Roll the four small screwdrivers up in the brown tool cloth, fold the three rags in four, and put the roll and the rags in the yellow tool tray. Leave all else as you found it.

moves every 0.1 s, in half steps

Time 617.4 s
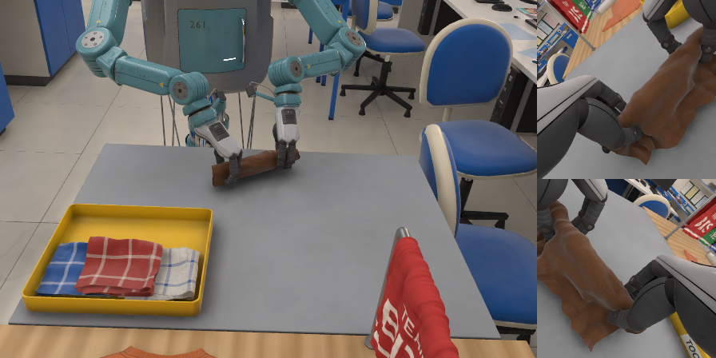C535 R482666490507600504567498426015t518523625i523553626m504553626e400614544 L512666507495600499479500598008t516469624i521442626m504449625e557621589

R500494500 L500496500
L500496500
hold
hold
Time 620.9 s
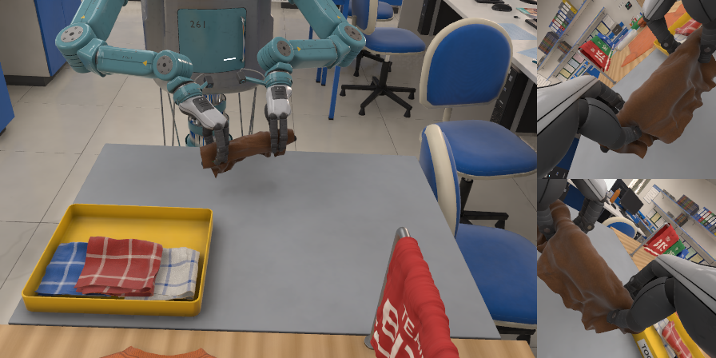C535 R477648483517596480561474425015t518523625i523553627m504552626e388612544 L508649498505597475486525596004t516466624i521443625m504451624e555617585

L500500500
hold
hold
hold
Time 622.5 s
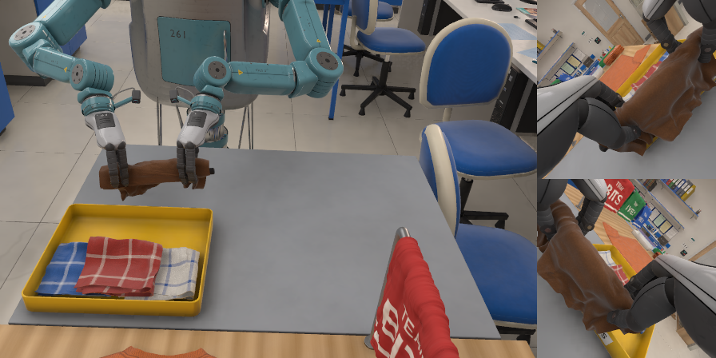C535 R428648458511596476536474410015t518523625i523553627m504552626e362612543 L462649463497597475516525596003t516466623i521443625m504452624e533617532

Ri498491497
hold
hold
hold
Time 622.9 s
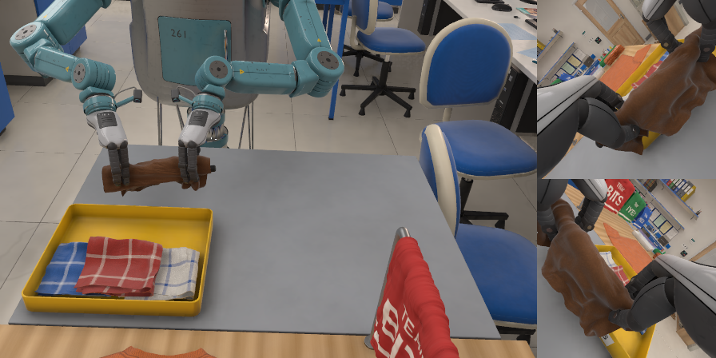C535 R429648459510596476536474411010t516525625i522553626m505548625e362612543 L463649464497597475515525596000t516463623i521445625m504453623e534617533

Rt500514498i499491497m500498499
Rt500515497i499490496m500498499
Rt500517496i498488495m500497498
Rt500518495i498487495 Li499511496
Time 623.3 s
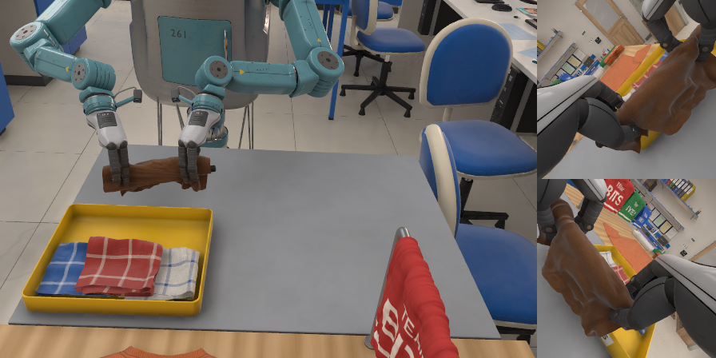C535 R429648459510596476536474410008t516527625i521552626m505547624e362612543 L463649464497597475515525596000t516463623i521445625m504453623e534617533

Rt500519495m500497498
Rt501519495i499487495m500497499
hold
hold
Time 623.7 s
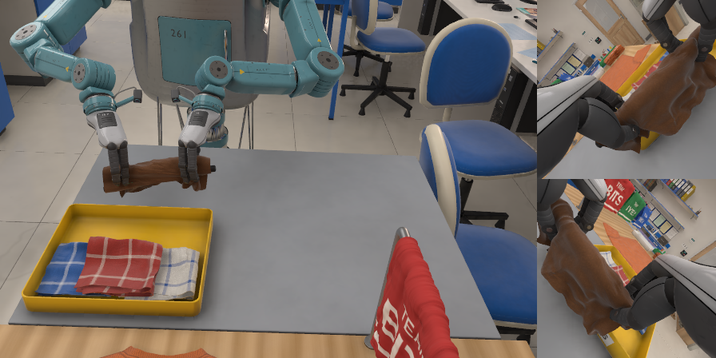C535 R429648459510596476536474410007t516528625i520552626m504547624e362612543 L463649464497597475515525596000t516463623i521445625m504453623e534617533

Rt500519495i499486495m500496498
hold
hold
R497496496498500500500i500485494 L497498496498500500500
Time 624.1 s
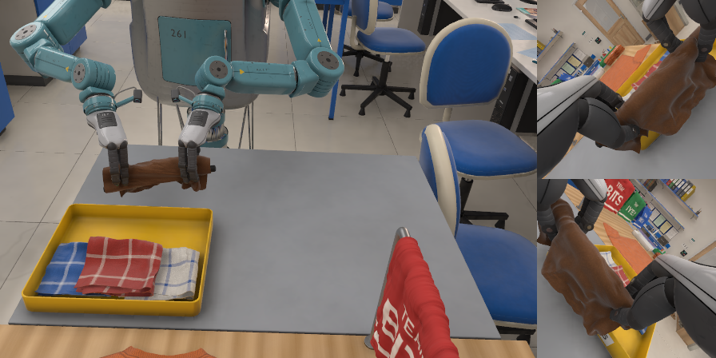C535 R429648459510596476536474410007t516528625i520553626m504547624e362612543 L463649464497597475515525596000t516463623i521445625m504453623e534617533

R495494493496500501500 L496494491496502499500
R492492489494500499500 L493492487494502499500
R491490487492502500500 L491490483492502500500
R489490484490502500500 L488490482492502500500
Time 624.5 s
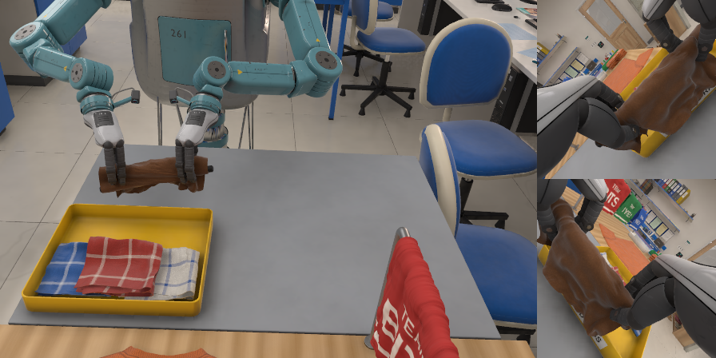C535 R427647457510595472535470411006t516528625i521552626m504547624e362612543 L462647461497596471516529594000t516463623i521445625m504453623e532616532

R488488482490502500500 L490490478490504500500
R488490482489502498500 L490492478490504500500
R488494482489502498500 L490494478489502498500
R486498482490502500500 L488496478489502498500
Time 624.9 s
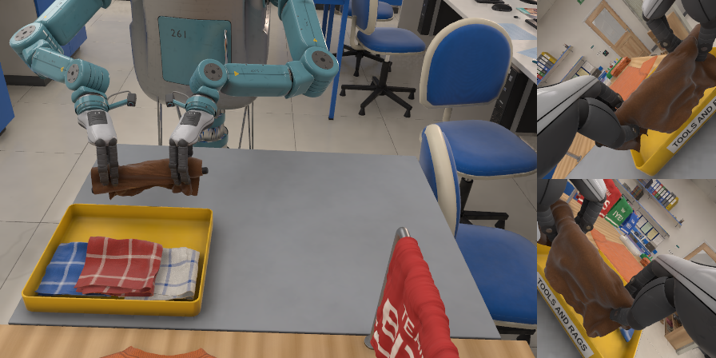C535 R425645452510593464533463413006t516528625i521552626m504547624e362613544 L460645456497593464519536591000t516463623i521445625m504453623e530616531

R486500482490502500500 L487498476490504500500
R488502480490502500500 L487500476490504500500
R488502480490502500500 L487502474490504500500
R486500480490502500500 L487502474490504500500
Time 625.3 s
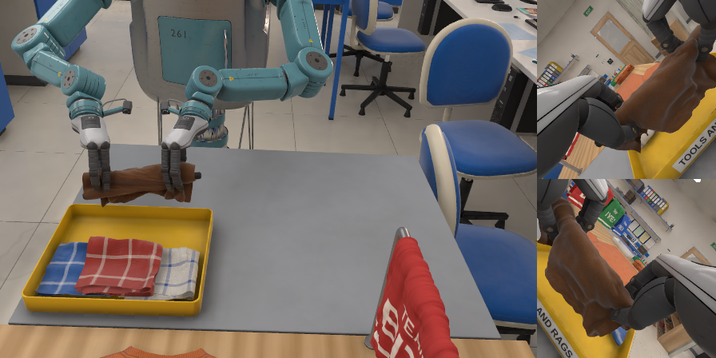C535 R422645448510590457531457415006t516528625i521552626m504547624e362615544 L457645450497590457521543588000t516463623i521445625m504453623e526617531

R488502478490504500500 L487502476490504500500
R488504478488504500500 L489502476490502500500
R488504480488502500500 L489504476490502500500
R488502482490502500500 L489504476490502500500
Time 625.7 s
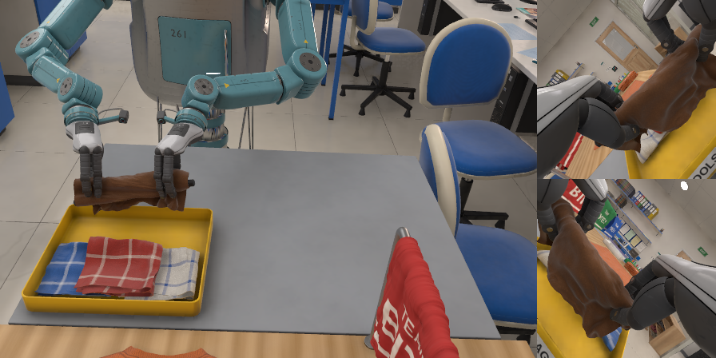C535 R419645443509586450528450418006t516528625i521552626m504547624e364617545 L454646445496587451523549584000t516463623i521445625m504453623e523617531

R490504481490502500500 L492504477490504500500
R492506481490502500500 L492506477490502500500e487498498
R492508481490500500500 L492510479490502500500
R492512481490500500500 L494512479490502500500
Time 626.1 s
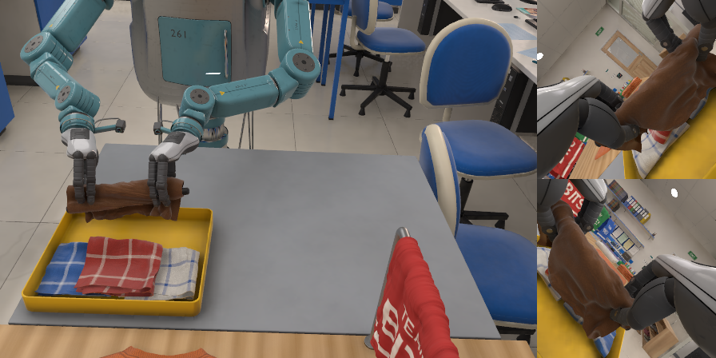C535 R417646438508582444527444422006t516528625i521552626m504546624e366619545 L452647439495583444524555580000t516463623i521445625m504453623e519617530

R494516481490500502500 L494516481492502500500
R495518483492502502500 L494518481492502502500
R495518485492500500500 L497518482492502502500
R496518489494500499500 L497516486494500499500
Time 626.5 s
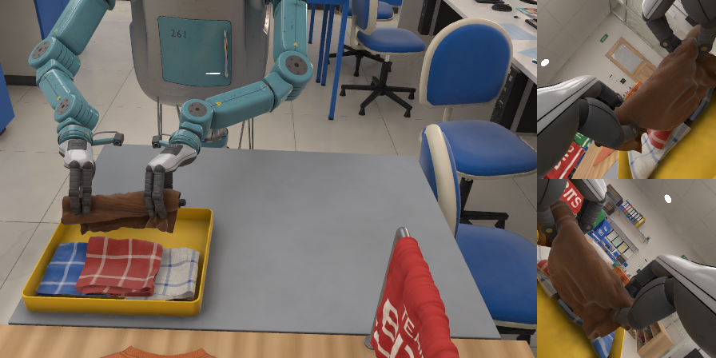C535 R416650434508579439526439425006t516528625i521552626m504546624e370622545 L451651435494579439525560576000t516463623i521445625m504453623e515619531

R498516492494500501500 L498514490494500499500
R499510494 L498510492
R499508496498500500500 L501508496
R499502496498500500500 L500502498
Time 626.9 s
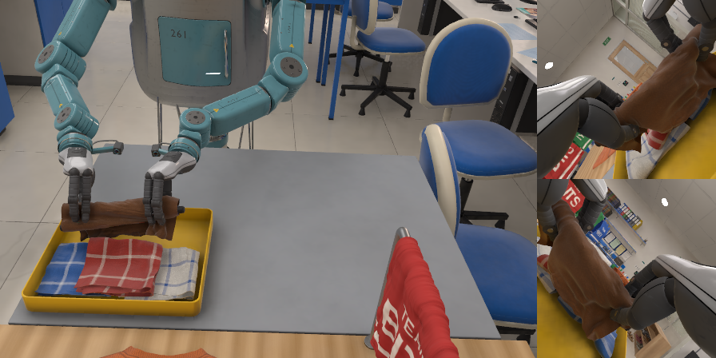C535 R416652433507577437526437427006t516528625i521552626m504546624e373624545 L451653433494578437525562574000t516463623i521446625m504453623e512620532

R500502500
L500500500
L500500500
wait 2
R500500502 L500502502
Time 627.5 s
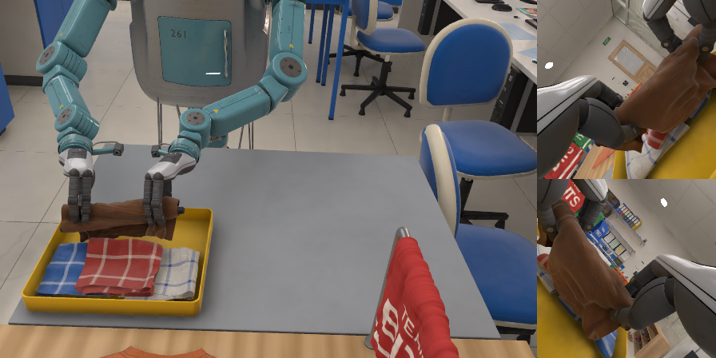C535 R416653433507577436526437427006t516528625i521552626m504546624e374625545 L451653433494578437525562574000t516463623i521446625m504453623e512620532

R500504502 L501504504
R501506504 L501508506
R500508508500500502500 L501510506498500502500
R500510508 L501512506
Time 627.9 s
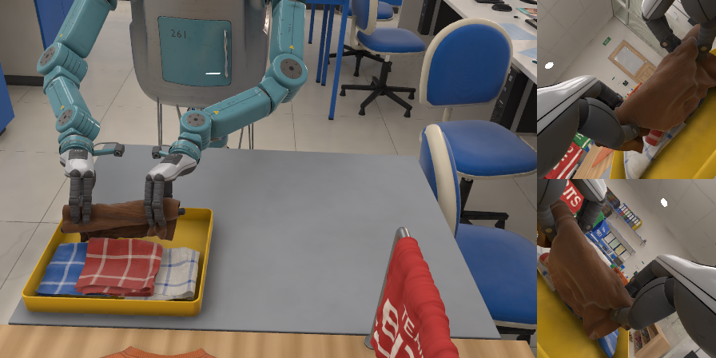C535 R416654433507577437526437427006t516528625i521552626m504546624e374626546 L451655434494577437525563574000t516463623i521446625m504453623e512622532

R500510508499498504500 L500512508500500502500
R502510508 L502512508
R502510510501500504500 L502512508502500502500
R502510508503500504500 L502514508503500504500
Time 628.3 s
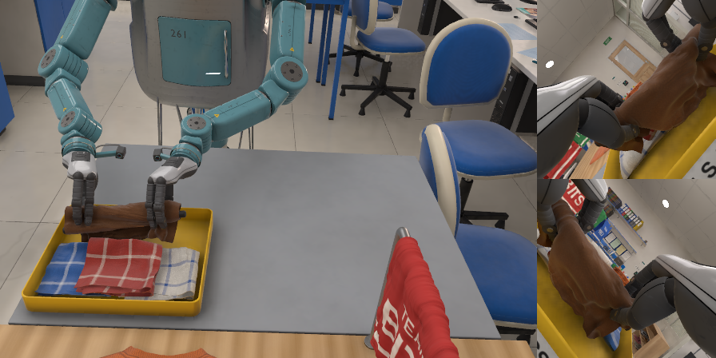C535 R416656435505577436528438427006t516528625i521552626m504546624e373628548 L451658436493577437524562574000t516463623i521446625m504453623e513624534

R500510508505500503500 L500514508505502505500
R500510508507500503500 L500514508507502505500
R502508508509500504500e488484492 L502512508509500502500
R502508508509498504500e488482492 L502512508509500502500
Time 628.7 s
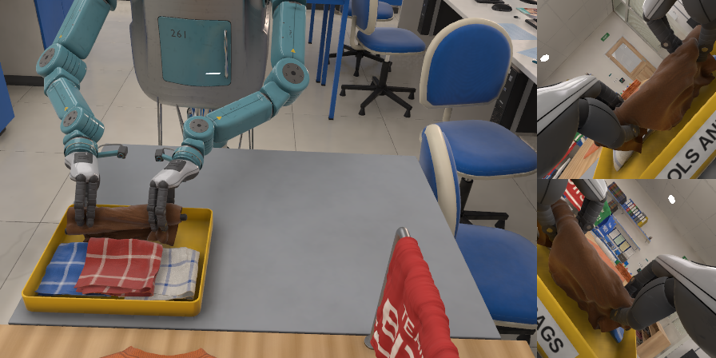C535 R416658437503580440529442424006t516528625i521552626m504546624e372626547 L451661438490580441522560577000t516463623i521446625m504453623e514625534

R502506508509498502500e491484494 L502510508509500502500
R500508508511500502500e493486493 L500510508511502502500
R500506508513500502500e492486491 L500508508513502502500
R500506508513500502500e492486491 L500506508513502502500
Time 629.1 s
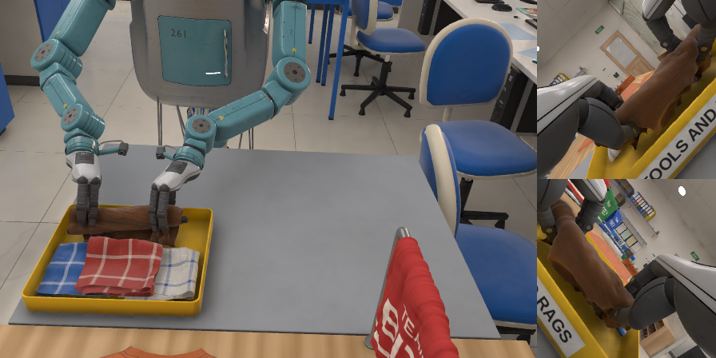C535 R416660439502585447530448420006t516528625i521552626m504546624e370623546 L451663440489584447522554581000t516463623i521446625m504453623e515624534

R502506508511500502500e494484491 L502506508512500500500
R501504506511500502500e496486491 L501504506510500500500
R501504506511500502500 L501504504510502500500
L500502502508502500500
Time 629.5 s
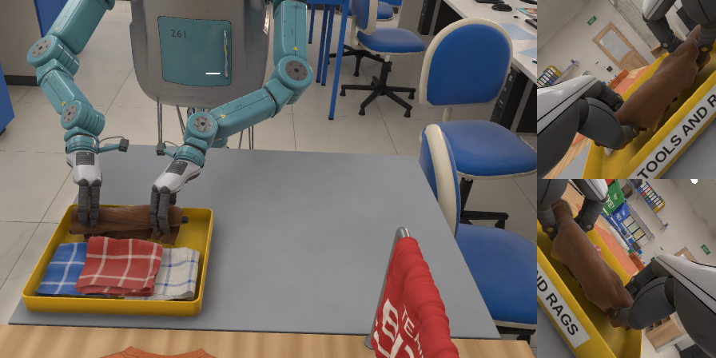C535 R416661440501589454530456415006t516528625i521552626m504546624e370621544 L451665441488588454522548585000t516463623i521446625m504453623e516623533

R500500502504500501500 L500500502504500501500
hold
hold
hold
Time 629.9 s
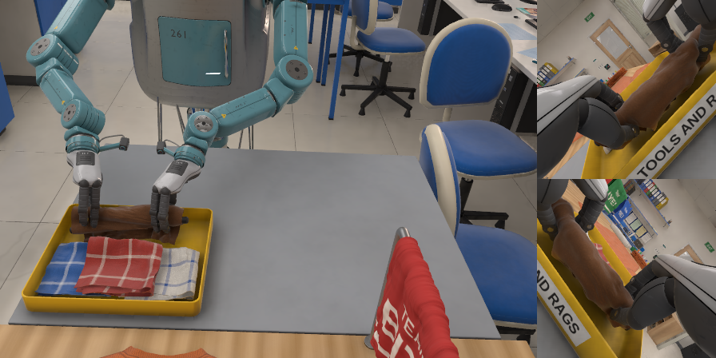C535 R416661441500589455529457415006t516528625i521552626m504546624e370620544 L451665442487589456522546586000t516463623i521446625m504453623e516622533

hold
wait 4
R500500500502500500500 L500502500504500499500
R500502500504500501500 L502502500506500501500
R500502498506500501500 L502504498506502501500
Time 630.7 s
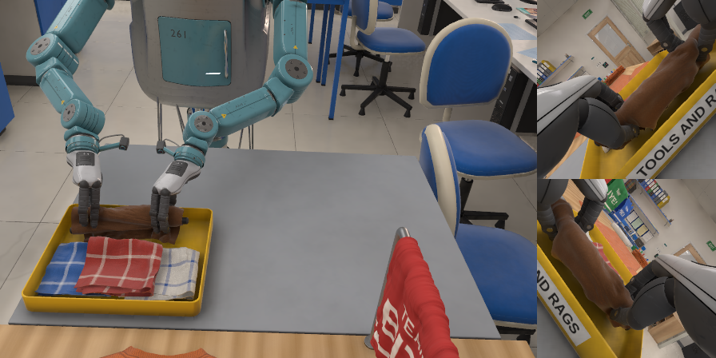C535 R416662441500590457529459414006t516528625i521552626m504546624e370620543 L451665442487590458522544587000t516463623i521446625m504453623e516622532

R500504498509500502500 L502504498508502500500
R500506498511500502500 L500506498511502502500
R500506498513500502500 L501508496513500502500
R502504498511500502500 L501508496513500502500
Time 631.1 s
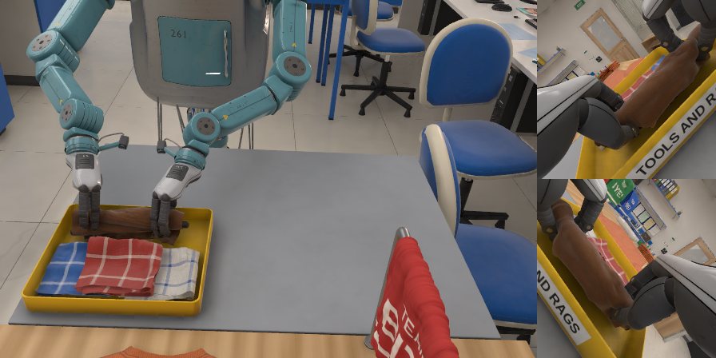C535 R416663440499593464529465411005t516529625i521552626m504546624e372617541 L451667441486592464522538590000t516463623i521446625m504453623e515620531

R500504498511500502500 L500506498511502502500
R500504498509500502500 L500504498509502502500
R500504498506500501500 L500502498506500501500
R500502500506500501500 L500502500506500499500
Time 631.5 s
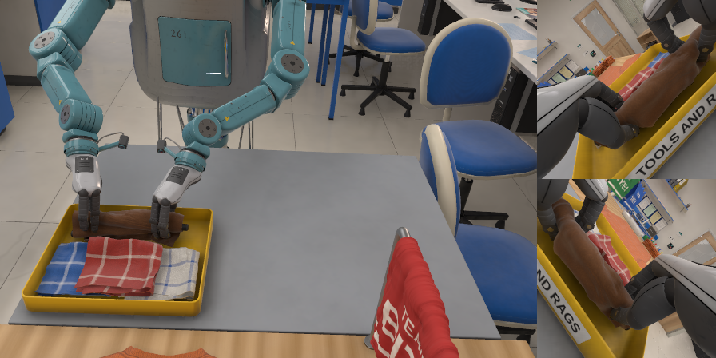C535 R416664440498595470529472408005t516529625i521552626m504546624e374615539 L451668441485594471522532592000t516463623i521446625m504453623e513618530

R500500500 L500502500
R502500500
hold
R500500500 L500500500500500502500
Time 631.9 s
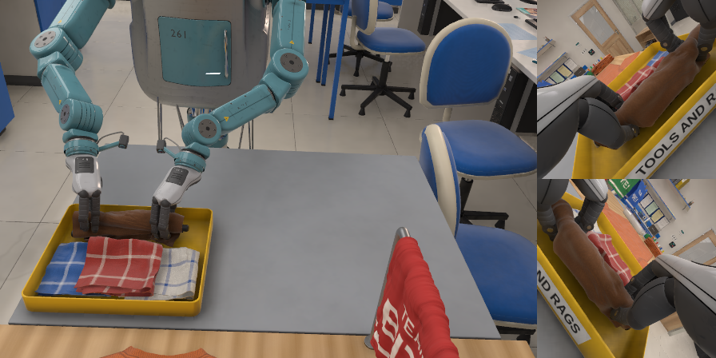C535 R416664440497596471529473408005t516529625i521552626m504546624e375614539 L451668441485595472522531592000t516463623i521446625m504453623e513617530

hold
hold
R500500500500500500500
Rt500513497i499494498m500503500 L502498498t500495498i499504498m500496501
R500502502t499502499i500509500m500514501 Lt500506501i500492500m500485502
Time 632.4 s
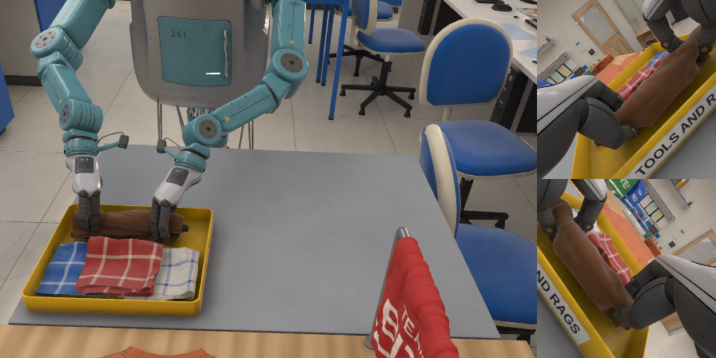C535 R416664440497596471529473408006t516529625i521552626m504547624e375614539 L451668441484595472522531593000t516463623i521446625m504452623e513617530

Rt499494500i501517500m500519501 L499496496t500513502i500485501m500480502
Rt499491500i500519499m501521501 Lt500515502i500484501
Rt499491500i500514499 L500498498t500512501m500489501
R500500500t500496500i499506499m500507500 L500498498i500496500m500494500
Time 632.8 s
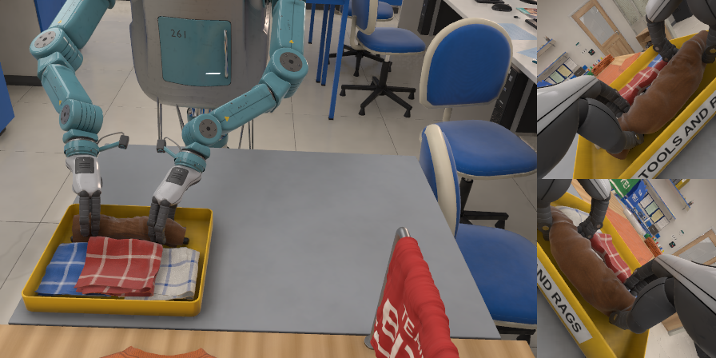C535 R416665440497596471529473408033t515522624i521571625m504570626e375614539 L451668440484595472522531592030t516476624i521429626m504432625e512617530

R500502500t500499500i500501500 L500500498
Lt499502500
hold
hold
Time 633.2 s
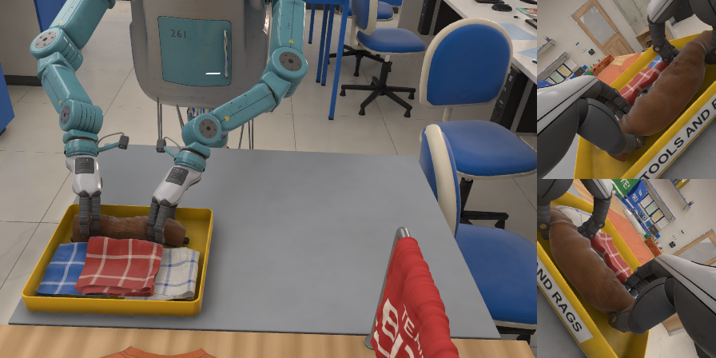C535 R416665440497596471529473408036t515521624i521572625m504572625e375614539 L451668440484595472522531593035t515479624i521429626m504429625e512617530

Li500501500
Lt499500500
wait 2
R500498502504500499500t500496500i500504500m500504500 L500498500504500499500t499505500i500495500m500495500
R500496502506500499500 L500496500506500499500t499506500e498482492
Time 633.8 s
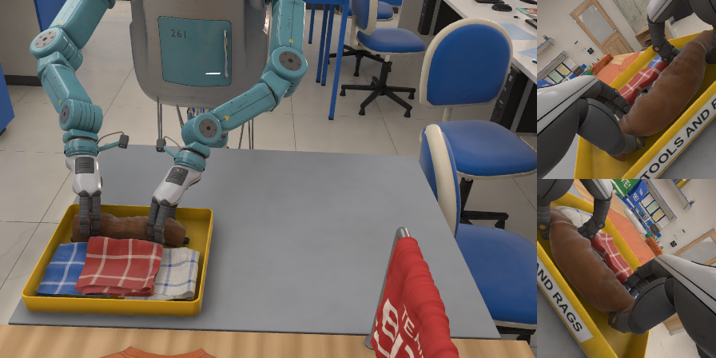C535 R416664441498596473529475408040t515520624i521574626m504574625e375614539 L451667440485595474522529593039t515481624i521427626m504426625e512616529

R500494502508500500500 L500494502506500501500t500505500e500482492
R500496502508500500500 L502492502508500500500t501501500m500499500e499488496
R500496502508500500500 L500494502508502500500t501499500e497492496
R498496502508500500500 L498494502508500500500
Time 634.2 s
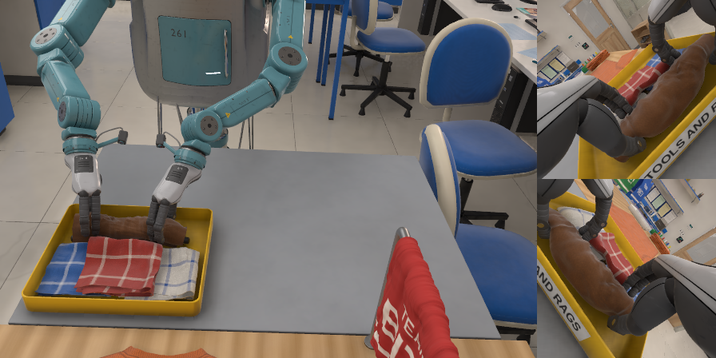C535 R416664441497598479529480406044t515518624i521576625m504576625e376612538 L451666441484597479522524594044t515483624i521424626m504424625e512613528

R498490502510500500500 L500488502510500498500
R500484502510500500500 L500480502510500500500
R500482502508500498500 L500478502508500500500
R500482502 L500478502
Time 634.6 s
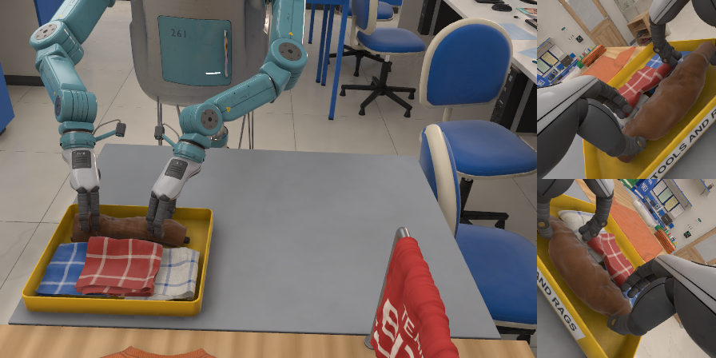C535 R416661442498599485529486405044t515517624i521576625m504576625e377609536 L451663442484598485522518596044t515483624i521424626m504424625e511611527

R500482502 L498478500
R500480502 L500478502
R500480500 L500478502
R498480500 L500480500
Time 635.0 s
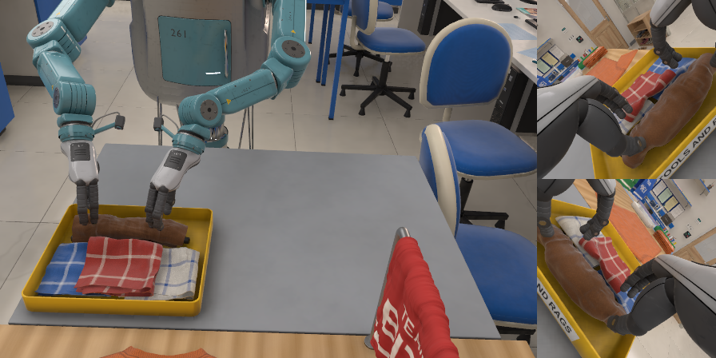C535 R416656442498599485529486405044t515517624i521576625m504576625e376608536 L451658442485598485522518596043t515483624i521424626m504424625e513609526

R498482502e489486496 L500480500
R500482502 L500478502
R501482504 L501478504
R501482504 L499480506
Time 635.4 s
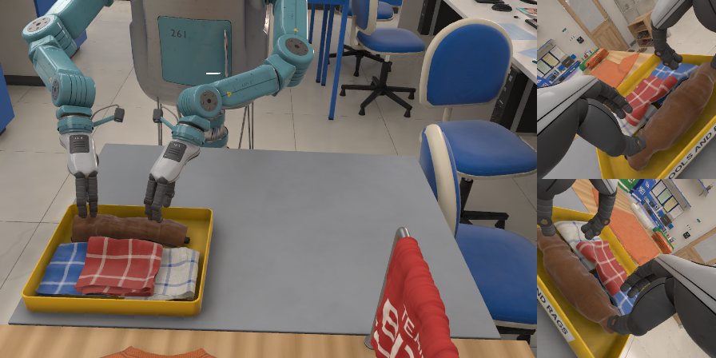C535 R416652443498599485529486405044t515517624i521576625m504576625e373605536 L451653442484598485522518596043t515483624i521424626m504424625e514607526

R499482504 L501482506
R499482506498500500500 L501480506498500500500
R500484508 L500480508
R502484510 L500480508
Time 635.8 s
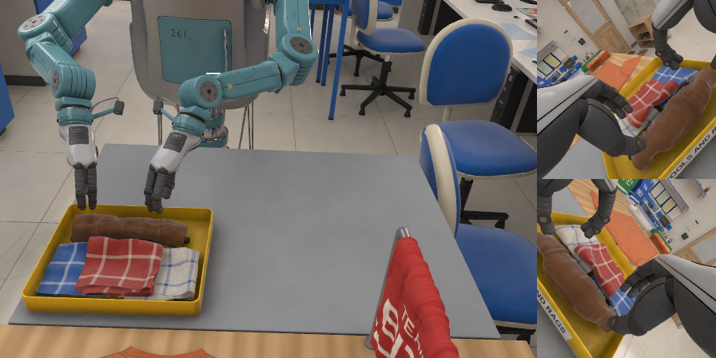C535 R416649444497599484529485405044t515517624i521576625m504576625e371604536 L451649444484598484522519596043t515483624i521424626m504424625e517607525

R502482510 L500480508498500500500
R500484510498500500500 L502480510
R500486510 L502482510498500498500
R500486508498500500500 L500484508e512490498
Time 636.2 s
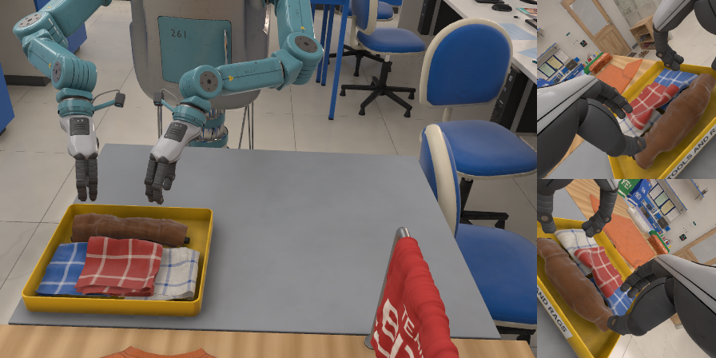C535 R416646446497598483529484406044t515517624i521576625m504576625e368604537 L451645446485597483522520595043t515483624i521424626m504424625e520606525

R500488508 L500486508e510490498
R499490506 L500490508e508494500
R501492506 L499492506498500500500
R501496504
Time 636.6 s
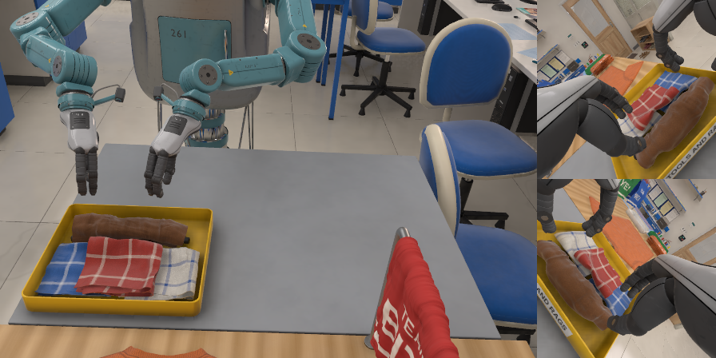C535 R416643448497598482529484406044t515517624i521576625m504576625e367603537 L451643447485597482522521595043t515483624i521424626m504424625e521604525

R500498502498500500500 L500498502
hold
L500500500
hold
Rt500498500i500502500m500502500 L500500500t500502500i500497500m500497500
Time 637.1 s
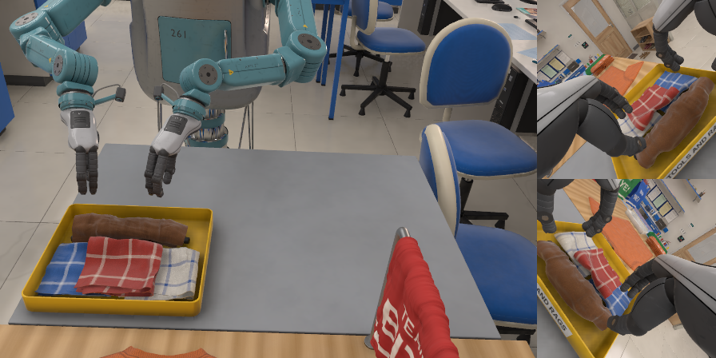C535 R416643448497598481529483406044t515517624i521576625m504576625e366603538 L451643447485597482522521595044t515483624i521424626m504424625e521605525

R499494504t500492500i500508500m500508500 L501494506t500508500i500491500m500492500
R498488513498500498500t500487500i500513500m500513500 L504486511498500500500t500513500i500486500m500487500
R498480519496500499500t500484500i500516500m500516500 L507480517496500501500t500517500i500484500m500484500
R498476523496500501500t500482500i500517500m500517500 L510476522496500501500t500518500i500483500m500483500
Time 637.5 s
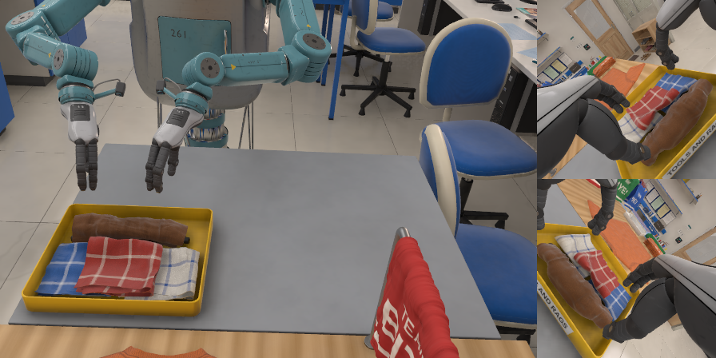C535 R416640451498598479529481406075t515502625i521592626m504592626e363603539 L452639450484597480522523595075t515498625i521407626m504408626e524604525

R499472527496500501500t501483499i500516499m500517500 L512472528496500501500t500517499i500487500m500483500
R498470531494500499500t501489498i500510498 L512472530494500499500i500490498
R496472533494500499500 L512472532494500499500
R496474533494500501500 L513472534494500499500
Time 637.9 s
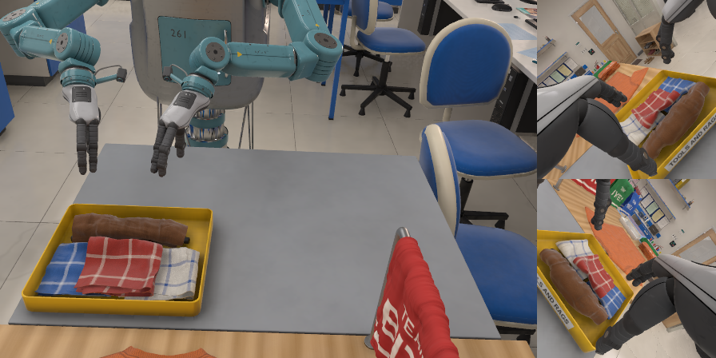C535 R415634457498597475529477407096t516489623i522605624m504606626e358603542 L455633457485596476522528594096t515511623i521396625m504394626e531604527

R498476533494500501500 L515474534494500501500
R499476535494500501500 L515476534494500501500
R497476535494500499500 L515476534494500499500e528492507
R497476535494500499500 L513478534494500499500e528490507
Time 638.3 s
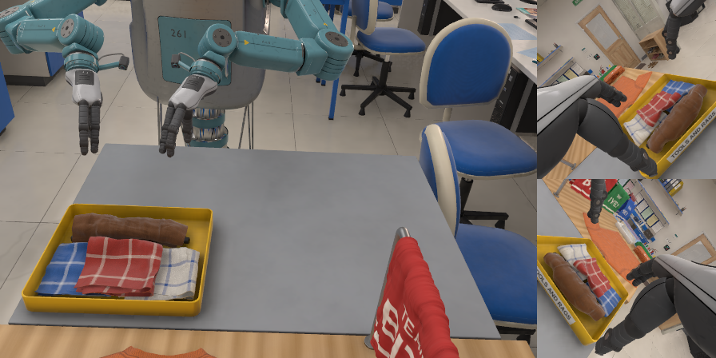C535 R415629465497595470529472408096t516488623i522605624m504606626e352603545 L458628464484594471522532592096t515512623i521395625m504394625e537604529

R497478535494500501500 L515478536494500499500
R495478538494500501500 L515478536496500499500
R497480537e476490515 L515480538494500501500
R495480538496500499500 L515480538494500501500
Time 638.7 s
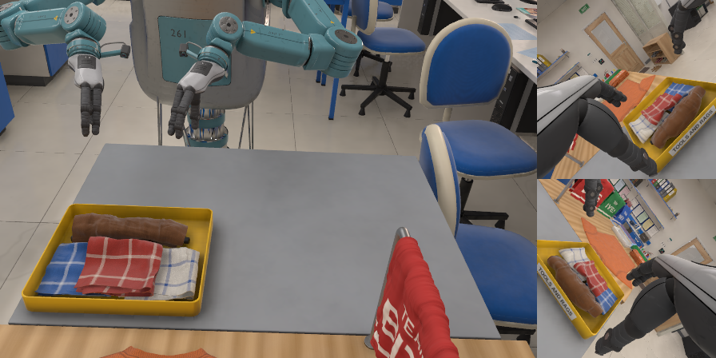C535 R414624472497594466529468410096t516488623i522605624m504606626e347602548 L461623472484593466522537590096t515512623i521395625m504394625e543603530

R497480537494500499500 L517482537494500499500
R497482539492500502500 L515482538494500499500
R497486537494500501500 L515484538494500499500
R497488535494500501500 L515486534496500501500
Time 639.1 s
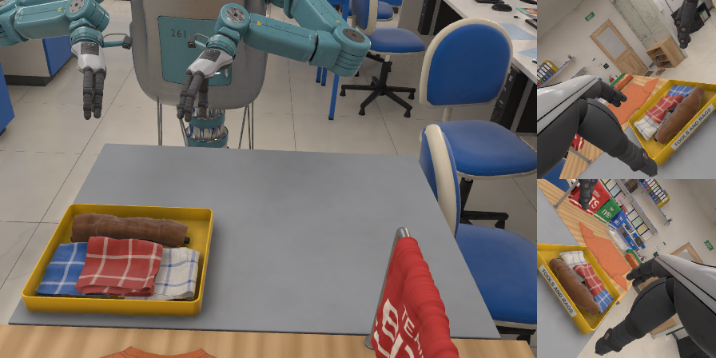C535 R413620480497592461529463412096t516488623i522605624m504606626e343601552 L465619480484591462522541588096t515512623i521395625m504394625e548603533

R495490529 L514490528496500501500
R496490523496500501500 L511492524
R499494516 L508494519498500498500
R500496512 L504496511498500498500
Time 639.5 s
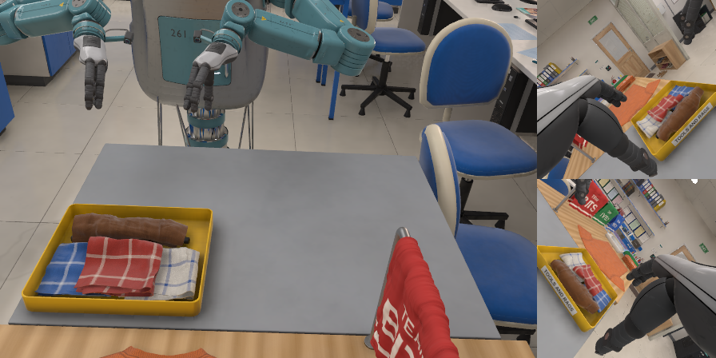C535 R412618485497591459529461413096t516488623i522605624m504606626e341601554 L466618485484590459522543587096t515512623i521395625m504394625e551603535

R499498506500500500500
L500500502
hold
L500500500
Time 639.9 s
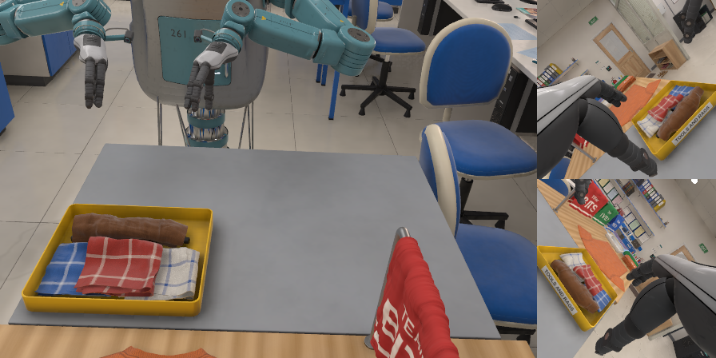C535 R412618486497591459529461413096t516488623i522605624m504606626e340601554 L467618485485590459522543587096t515512623i521395625m504394625e551603535

hold
hold
hold
hold
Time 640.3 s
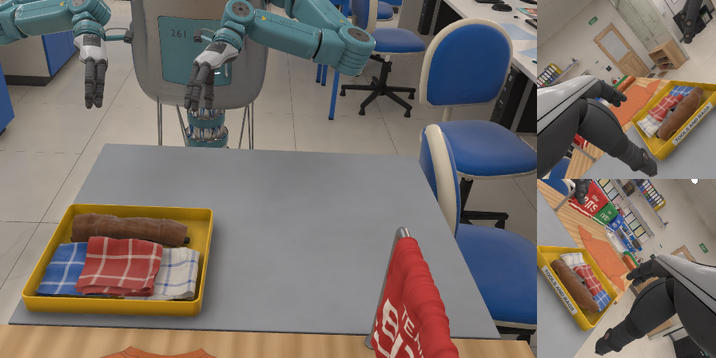C535 R412618485497591459529461413096t516488623i522605624m504606626e340601554 L467618485485590459522543587096t515512623i521395625m504394625e551603535

hold
hold
hold
hold
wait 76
done
